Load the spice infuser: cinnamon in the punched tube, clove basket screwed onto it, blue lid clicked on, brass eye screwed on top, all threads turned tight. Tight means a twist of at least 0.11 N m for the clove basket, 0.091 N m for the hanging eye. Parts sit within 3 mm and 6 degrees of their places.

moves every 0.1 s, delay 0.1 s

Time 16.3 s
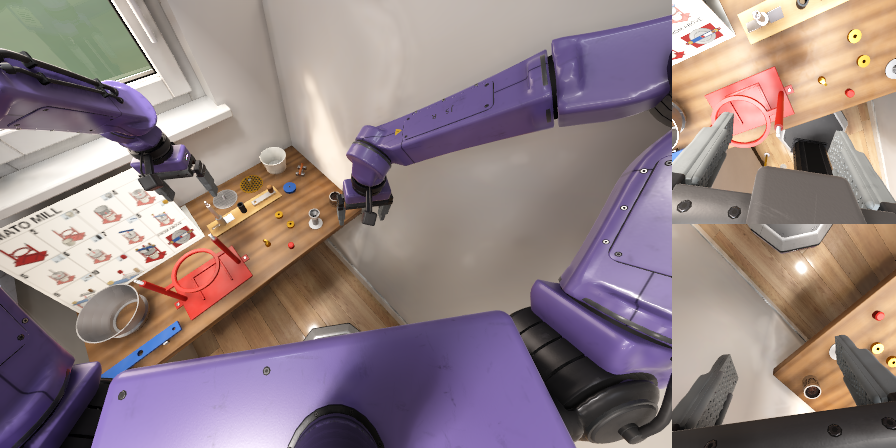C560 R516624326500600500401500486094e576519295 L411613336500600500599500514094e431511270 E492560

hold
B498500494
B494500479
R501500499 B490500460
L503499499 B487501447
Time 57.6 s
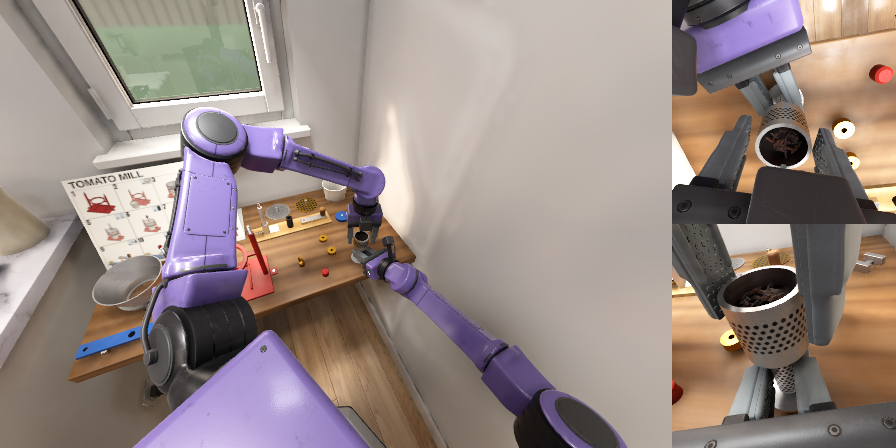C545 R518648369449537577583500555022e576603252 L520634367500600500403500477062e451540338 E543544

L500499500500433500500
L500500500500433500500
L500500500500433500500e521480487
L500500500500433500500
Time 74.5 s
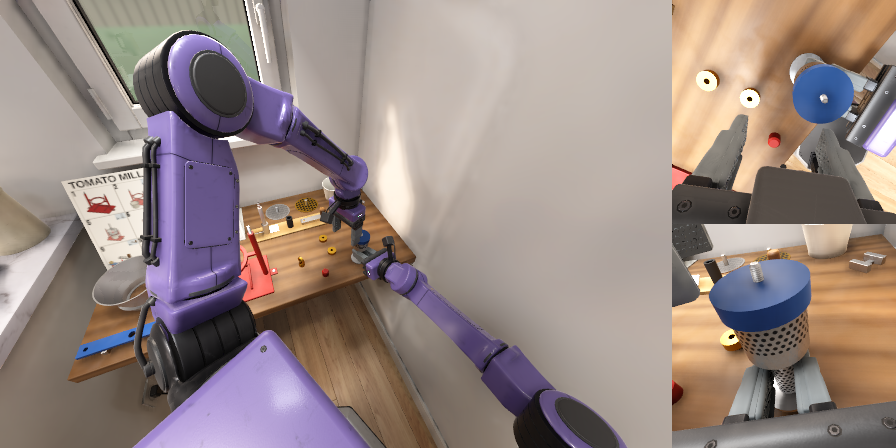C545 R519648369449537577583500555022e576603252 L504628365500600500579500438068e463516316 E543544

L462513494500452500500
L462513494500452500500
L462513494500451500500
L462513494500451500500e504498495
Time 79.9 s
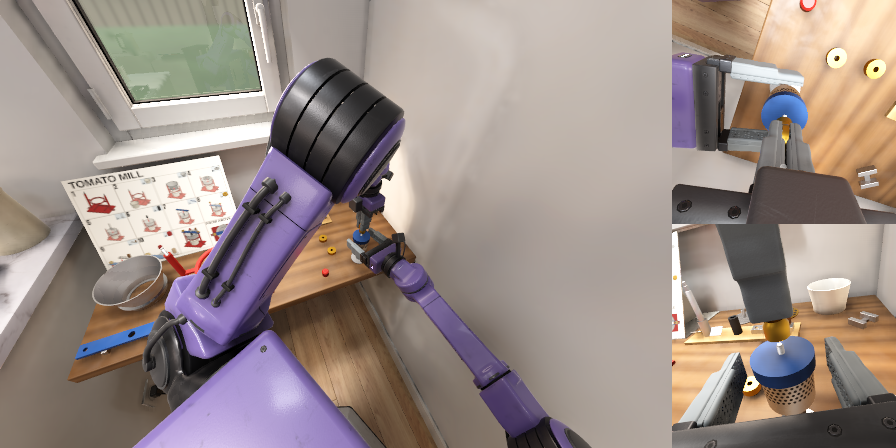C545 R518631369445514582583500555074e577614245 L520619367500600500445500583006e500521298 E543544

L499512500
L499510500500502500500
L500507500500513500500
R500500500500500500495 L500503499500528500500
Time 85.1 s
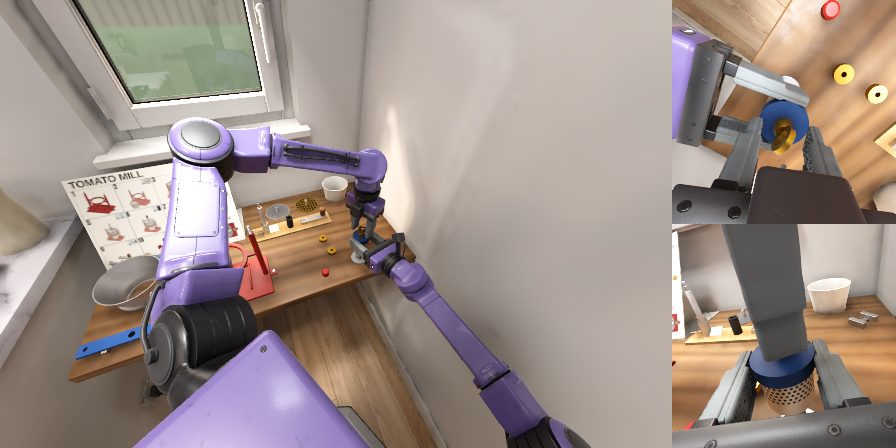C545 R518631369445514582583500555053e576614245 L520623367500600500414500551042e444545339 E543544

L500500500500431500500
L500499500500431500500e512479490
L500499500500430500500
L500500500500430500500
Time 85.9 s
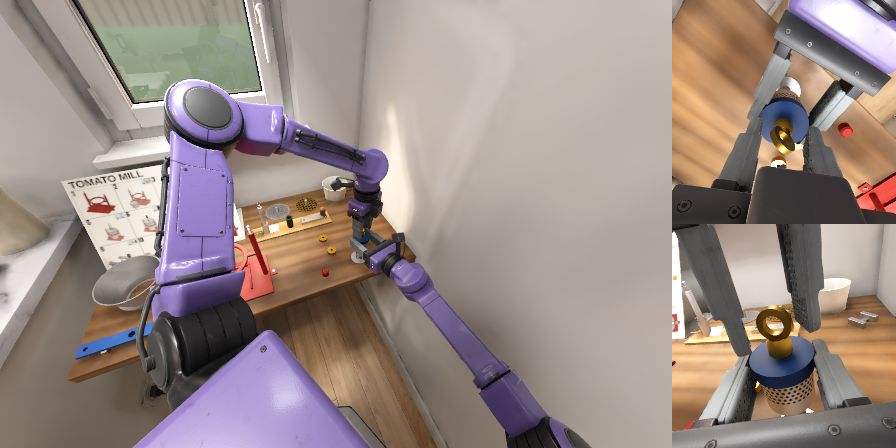C545 R518631369445514582583500555053e577614246 L520623367501600500456500410042e454529331 E543544

L500500500500431501500
L500500500500431500500
L500500500500431500500
L500500500500431500500e527486481
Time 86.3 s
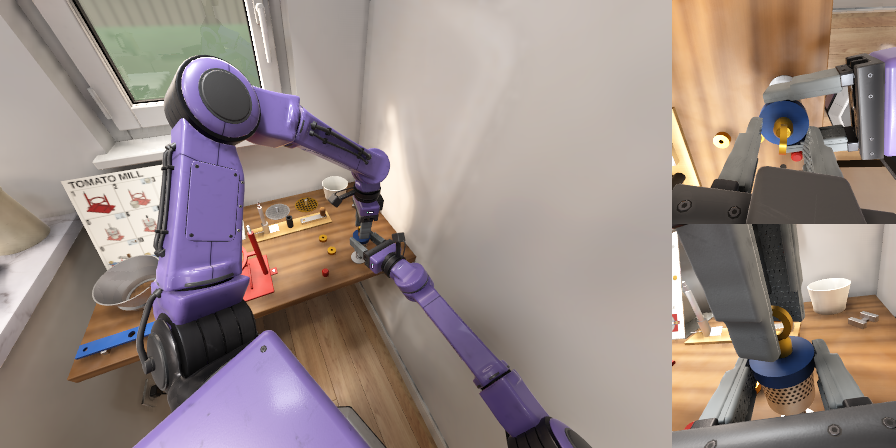C545 R518631369445514582583500555053e577614246 L520623367500600500536500407042e464522324 E543544

L500500500500431500500
L500499500500431500500
L500499500500431500500
L500499500500431500500
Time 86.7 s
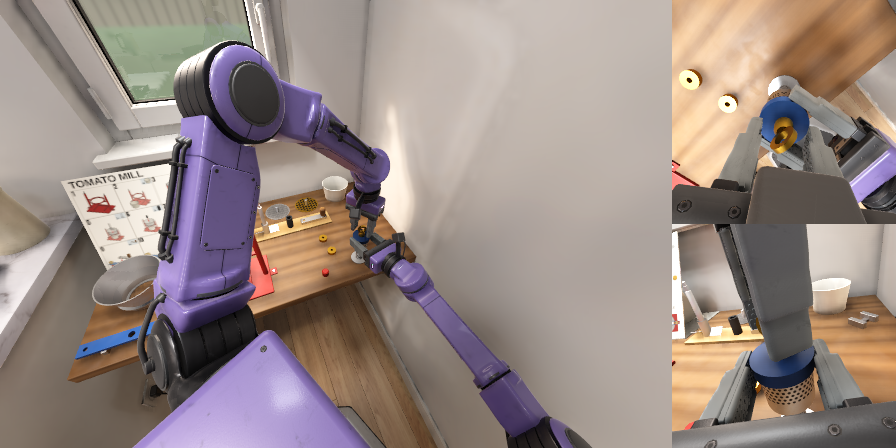C545 R518631369445514582583500555053e577614246 L520623367500600500593500463042e474518317 E543544

L500500500500431500500
L500500500500431500500
L500500500500431500500
L500500500500431500500e526502483
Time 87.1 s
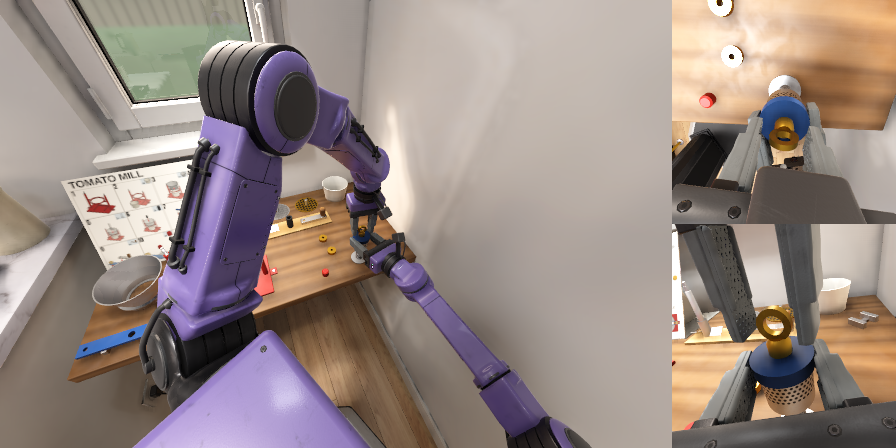C545 R518631369445514582583500555053e576614246 L520623367500600500590500543042e484518310 E543544

L500500500500431500500
L500500500500436500500
L500500500500444500500
L500500500500460500500
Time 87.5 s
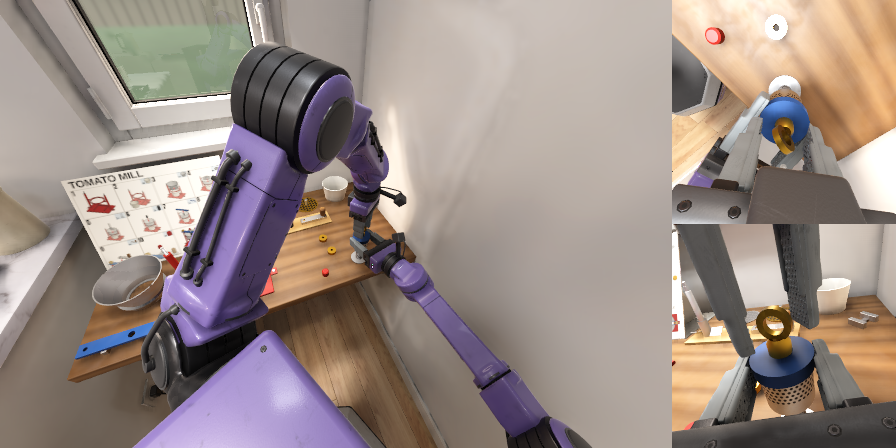C545 R518631369445514582583500555053e577614246 L520623367500600500535500594042e492519305 E543544

L500500500500477500500
hold
hold
hold
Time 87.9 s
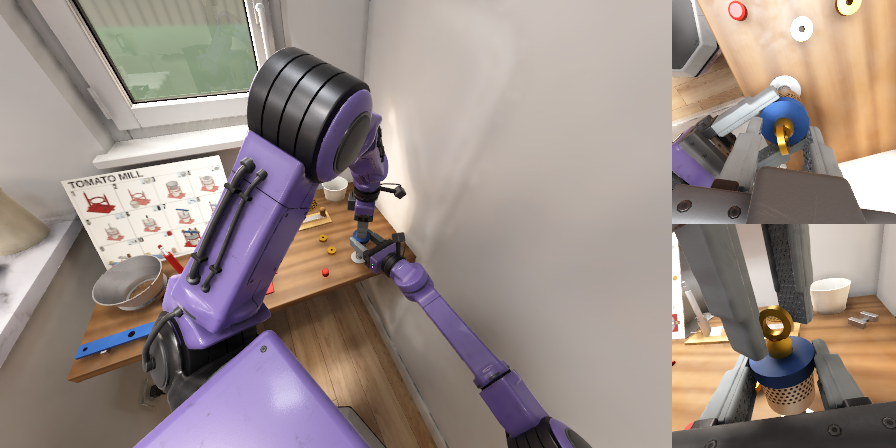C545 R518631369445514582583500555053e577614246 L520623367500600500516500599042e494519304 E543544

hold
L500500499500501500460
L500500499500501500460
L500500500500500500460
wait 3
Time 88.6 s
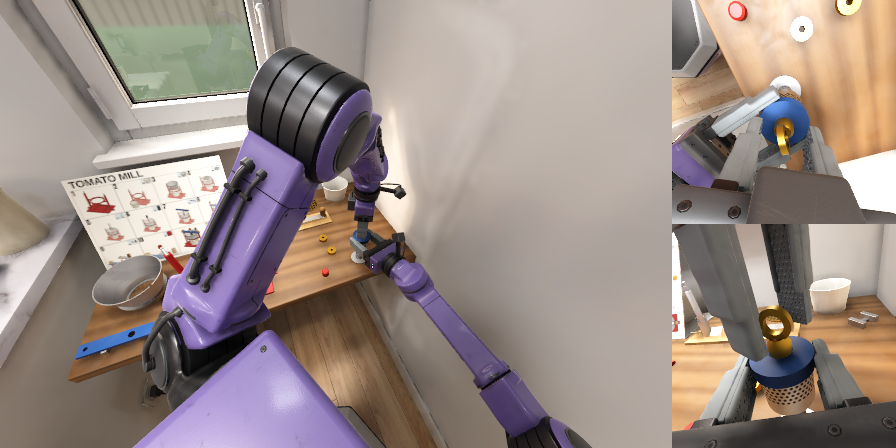C545 R518631369445514582583500555053e577614246 L520623367500600500516500599017e494519304 E543544

L500500499500500500469
hold
hold
hold
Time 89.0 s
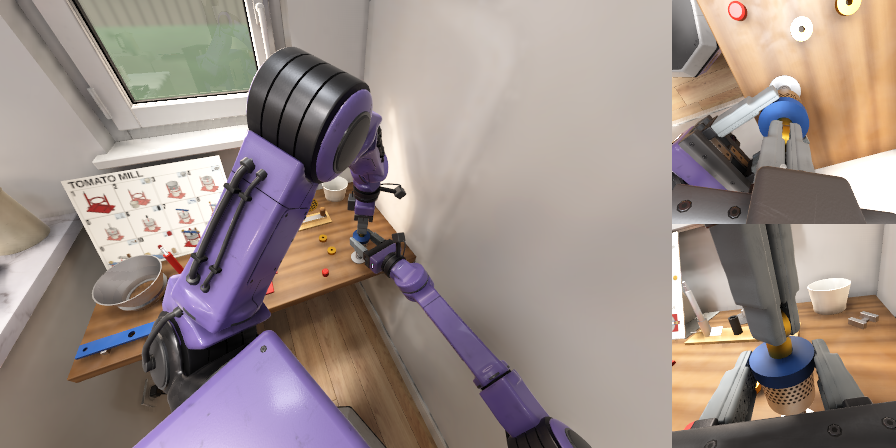C545 R518631369445514582583500555053e577614245 L520623367500600500516500599006e494519303 E543544

L500500500500508500500
L500500500500521500500
L500500500500538500500
L500500500500553500500
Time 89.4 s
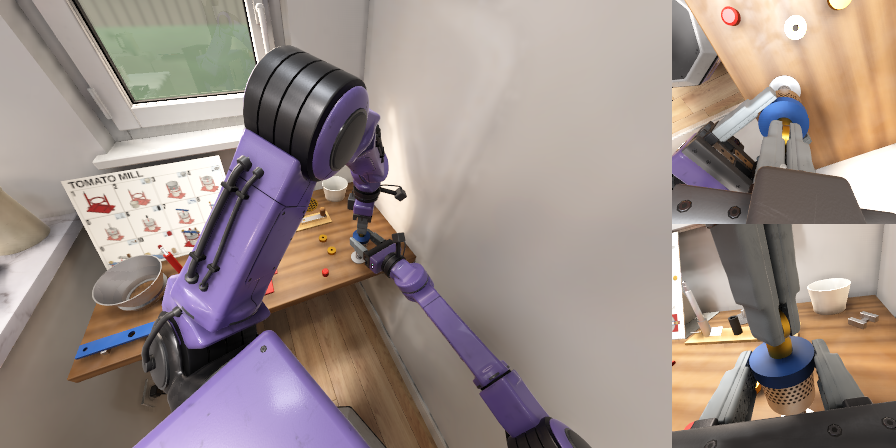C545 R518631369445514583583500555053e577614246 L520623367500600500536500593006e492519305 E543544

L500500500500562500500
L500500500500567500500
L500500500500569500500
L500500500500569500500
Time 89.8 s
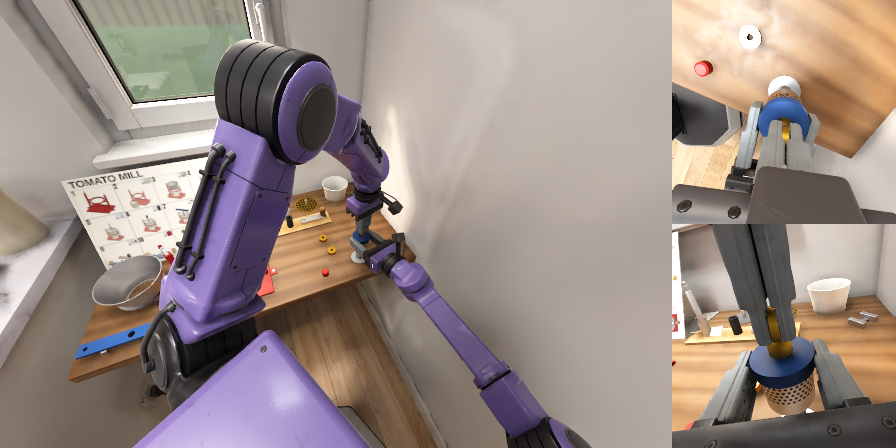C545 R518631369445514583583500555053e577614245 L520623367500600500594500533006e484518310 E543544

L500500500499569500500e468502522
L500500500499569500500
L500500500500569500500
L500500499500569500500
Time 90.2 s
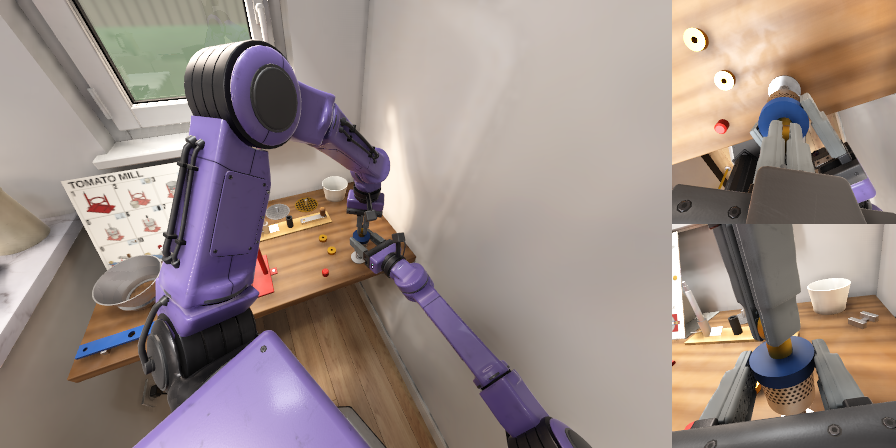C545 R518631369445514582583500555053e577614245 L520623367500600500593500463006e474519317 E543544

L500500499500569500500
L500500499500570500500
L500500500499570500500e469516523
L500500500499569500500
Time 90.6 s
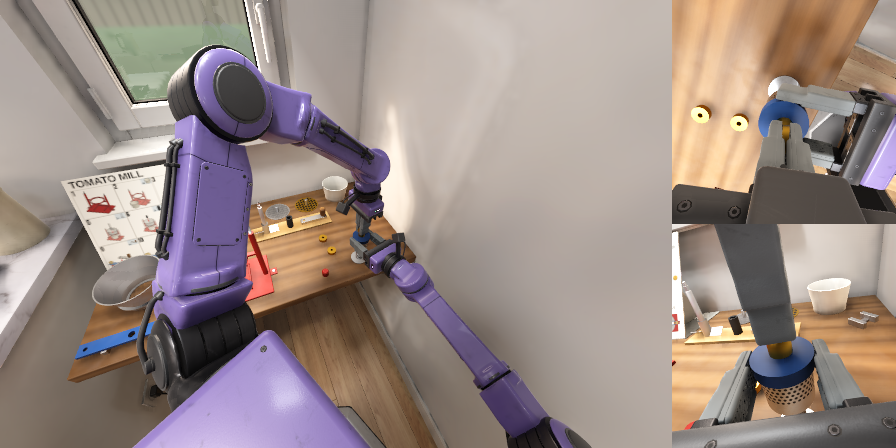C545 R518631369445514582583500555053e577614245 L520623367500600500535500406006e464522324 E543544

L500500500499569500500
L500500500500569500500e473522520
L500500499500569500500
L500500499500569500500
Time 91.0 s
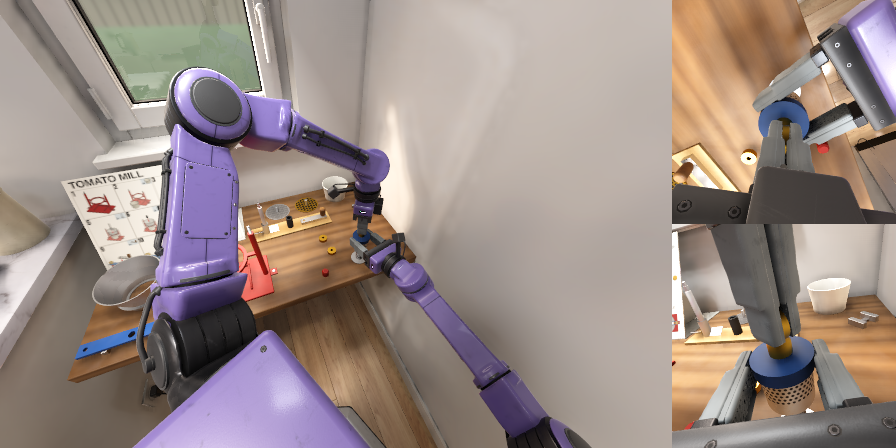C545 R518631369445514583583500555053e576614245 L520623367500600500455500410006e455529331 E543544

L500500500500569500500
L500500500500569500500e480525515
L500500500500569500500
L500500500500569500500
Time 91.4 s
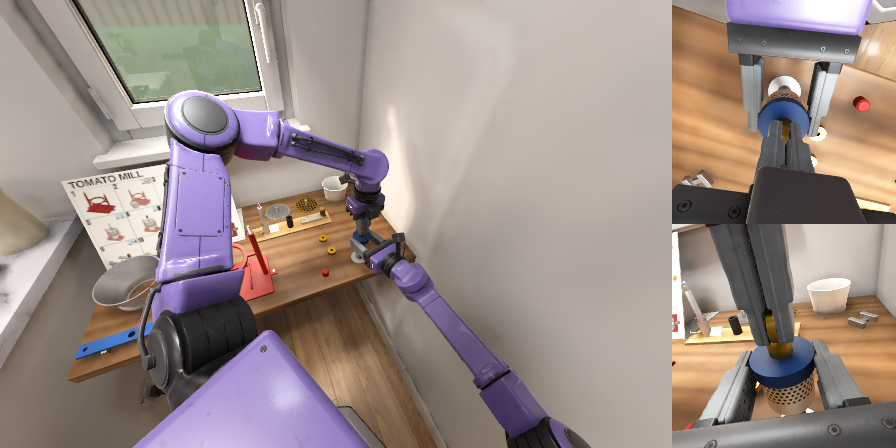C545 R518631369445514583583500555053e576614245 L520623367500600500402500481006e448538336 E543544

L500500500500569500500
L500500499500569500500
L500500499500569500500e489523509
L500500500500570500500
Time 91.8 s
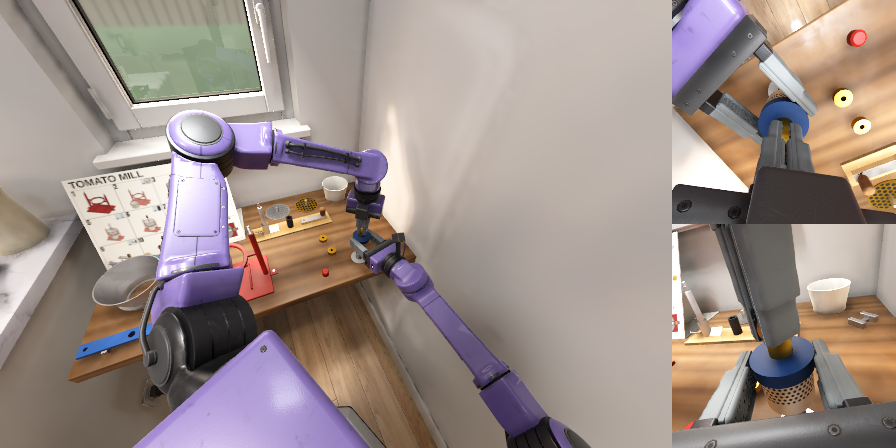C545 R518631369445514583583500555053e576614245 L520623367500600500414500551006e444545339 E543544

L500500500499565500500
L500500500499556500500
L500500500500540500500
L500500499500522500500
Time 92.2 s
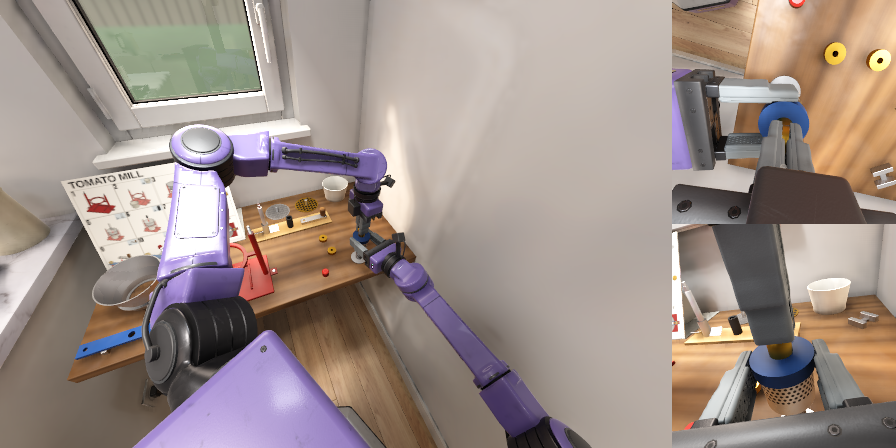C545 R518631369445514583583500555053e576614246 L520623367500600500469500595006e442550341 E543544

L500500499500509500500
hold
hold
hold
L500500500500500500536
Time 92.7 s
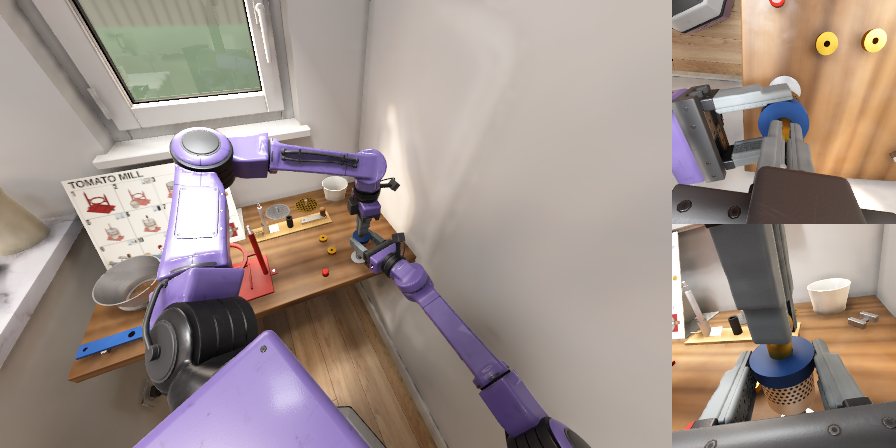C545 R518631369445514583583500555053e576614245 L520623367500600500473500596006e442550341 E543544

hold
hold
hold
L501500500500492500500
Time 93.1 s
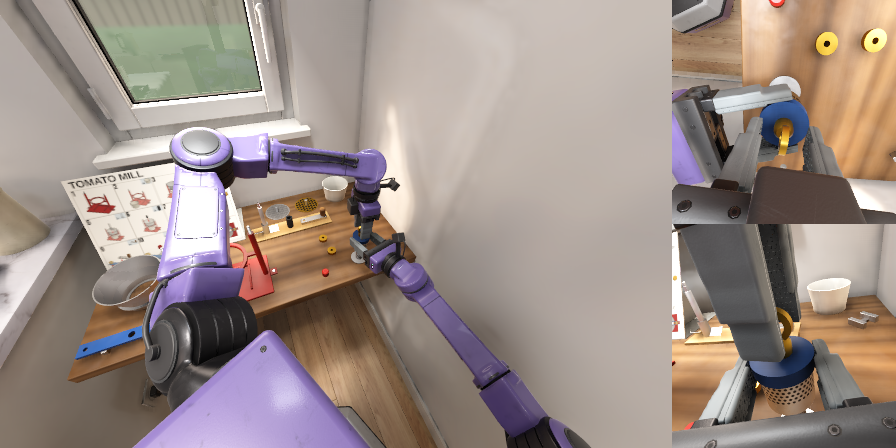C545 R518631369445514583583500555053e576614246 L520623367500600500473500596042e442550341 E543544

L501500499500479500500
L501499499500462500500
L500499499500447500500e504489496
L500499500500438500500
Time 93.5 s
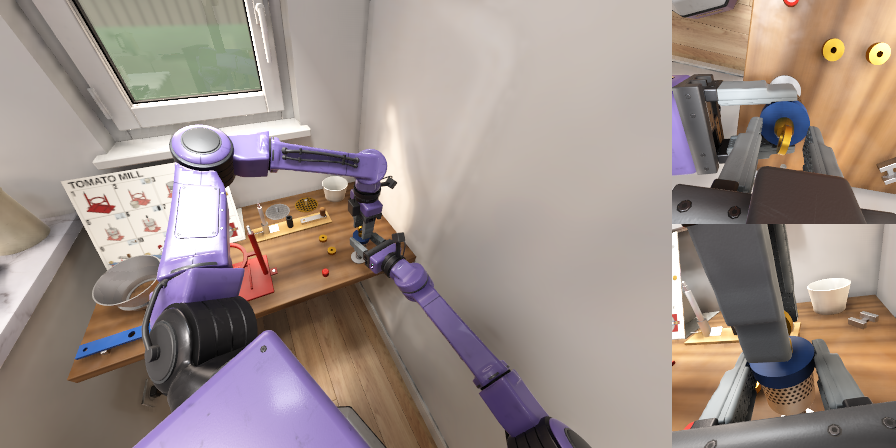C545 R518631369445514582583500555053e576614246 L520623367500600500447500585042e443548340 E543544

L500500500500433500500
L500500500500431500500
L500500500500430500500
L500499500500431500500e511479491
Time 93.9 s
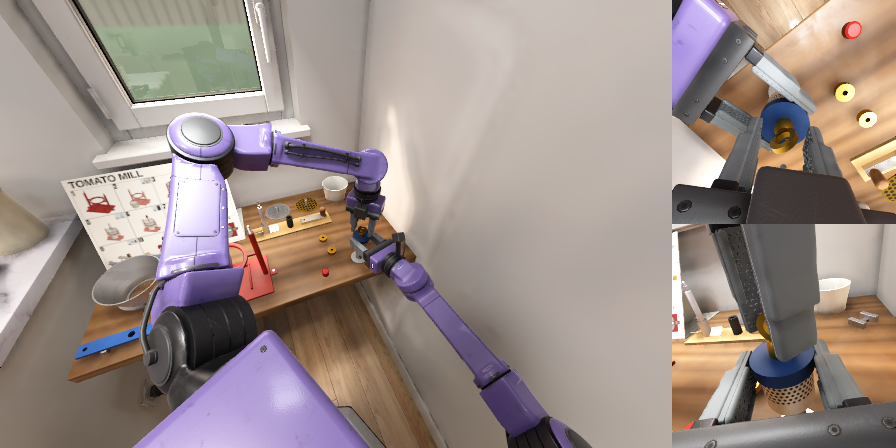C545 R518631369445514582583500555053e577614246 L520623367500600500403500523042e446541338 E543544

L500499500500431500500
L500500500500431500500
L500500500500430500500
L500500500500430500500e519478485
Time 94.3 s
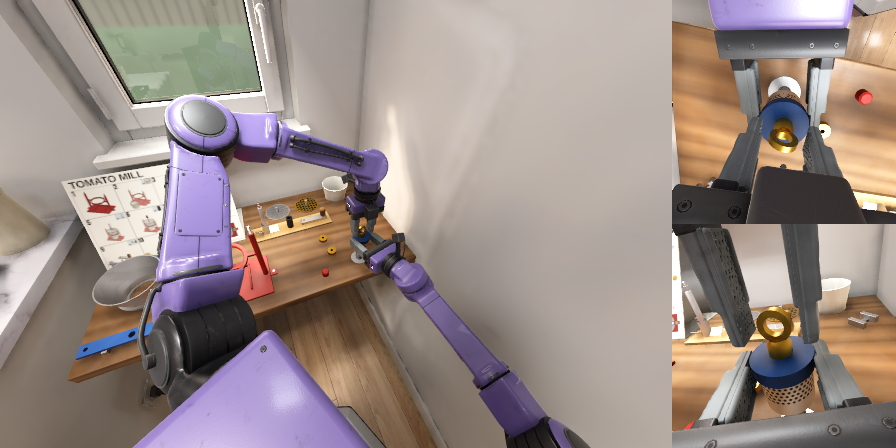C545 R518631369445514582583500555053e576614245 L520624367500600500417500444042e451534334 E543544

L500499500500431500500
L499500500500431500500
L500499500500431500500
L500500500500431500500e526481482
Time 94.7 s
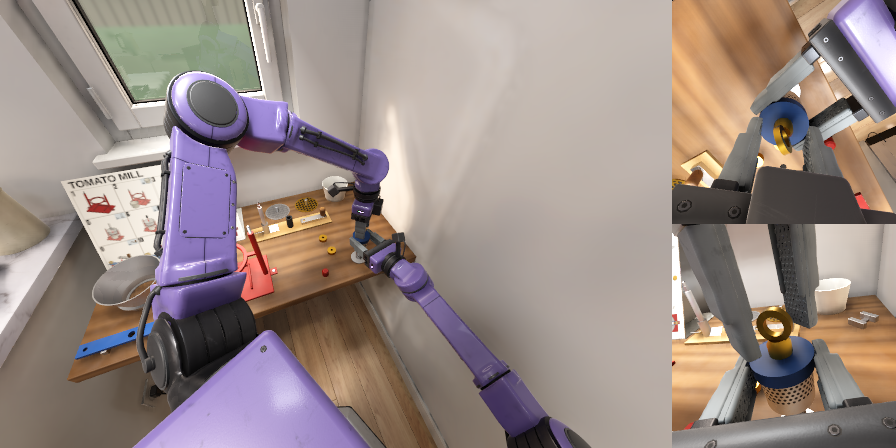C545 R518631369445514582583500555053e577614245 L520623367500600500485500401042e459526328 E543544

L500499500500431500500
L500500500500431500500
L500500499500431500500
L500500499500431500500
